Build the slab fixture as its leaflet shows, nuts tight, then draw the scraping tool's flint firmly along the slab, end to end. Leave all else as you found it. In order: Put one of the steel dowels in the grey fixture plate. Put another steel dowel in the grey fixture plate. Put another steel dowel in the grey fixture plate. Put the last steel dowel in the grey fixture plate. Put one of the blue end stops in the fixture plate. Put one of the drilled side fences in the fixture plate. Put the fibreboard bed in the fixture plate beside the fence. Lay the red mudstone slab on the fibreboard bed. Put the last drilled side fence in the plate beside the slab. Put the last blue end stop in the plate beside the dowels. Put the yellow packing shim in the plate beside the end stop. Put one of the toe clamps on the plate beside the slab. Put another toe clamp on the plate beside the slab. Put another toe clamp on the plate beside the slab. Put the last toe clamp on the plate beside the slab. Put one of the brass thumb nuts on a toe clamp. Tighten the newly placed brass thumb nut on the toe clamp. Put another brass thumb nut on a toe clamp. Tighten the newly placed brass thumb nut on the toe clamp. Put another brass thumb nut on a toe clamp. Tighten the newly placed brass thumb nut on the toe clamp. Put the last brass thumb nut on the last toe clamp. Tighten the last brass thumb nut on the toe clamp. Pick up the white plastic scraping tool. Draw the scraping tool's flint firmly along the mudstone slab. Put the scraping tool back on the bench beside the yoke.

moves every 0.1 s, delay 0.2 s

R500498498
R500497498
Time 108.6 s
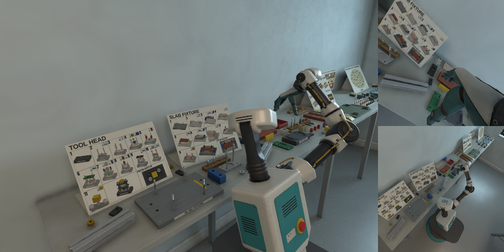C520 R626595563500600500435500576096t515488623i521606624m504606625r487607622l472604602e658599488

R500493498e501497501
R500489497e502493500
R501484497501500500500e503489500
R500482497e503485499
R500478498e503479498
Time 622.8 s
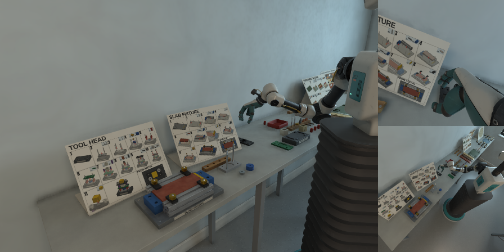C520 R580616593471594484452500588047t515516625i524578625m506578625r490540566l478539559e680604575

hold
hold
R498505514499499503500
R499511531497498506500
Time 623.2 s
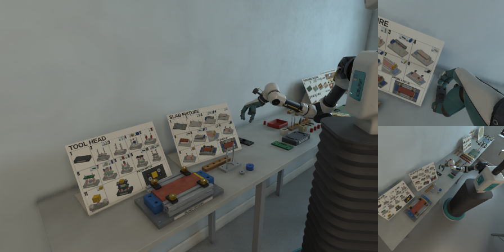C520 R582616596470594484452500588047t515516625i524578625m506578625r490540566l478539559e682604577

R501517546496497508500
R501518549495496509500
R500518550495496509500
R499517548495496510500
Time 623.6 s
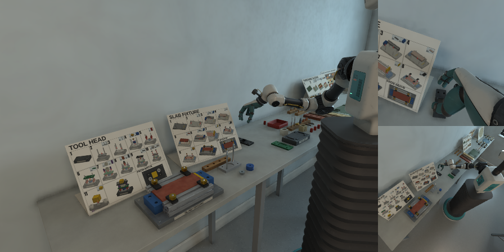C520 R581620605466592480450500587047t515516625i524578625m506578625r490540566l478539559e690593589

R499517549495497510500
R500518550495497510500
R500517547495497509500
R500517543496497508500
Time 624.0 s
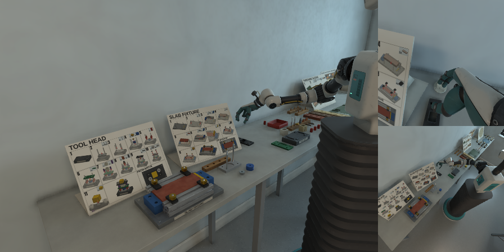C520 R579628627455584470445501583047t515516625i524578625m506578625r490540566l478539559e692581598

R500517533497498506500
R500517522498499504500
R500511509
hold
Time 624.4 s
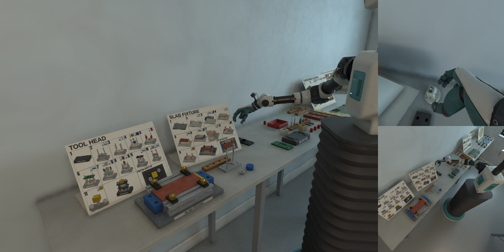C520 R578635641450578463441501581047t515516625i524578625m506578625r490540566l478539559e686583597

R500498499
hold
hold
R489501495
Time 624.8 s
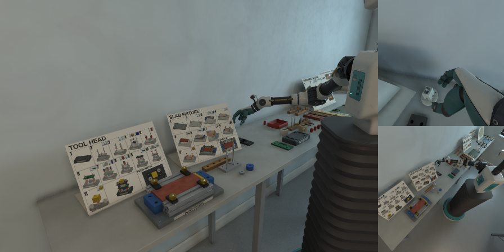C520 R578638644449577462441500581047t515516625i524578625m506578625r490540566l478539559e683585596

R476504492500501501500
R465509489500502501500
R464513489501503500500
R476521491
